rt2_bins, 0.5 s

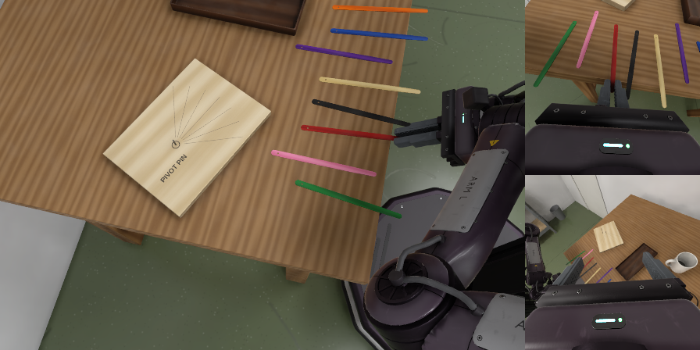R 488 -393 384, 40 70 -59, 79 -59 -16, 110. L 278 -102 9, 76 10 -64, 13 -99 0, 7. Camera 388 246 693, 14 -30 -94, -96 -28 -5

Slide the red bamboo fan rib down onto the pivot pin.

0 128 128 128 128 128 128 0 147 138 165 128 128 128 255
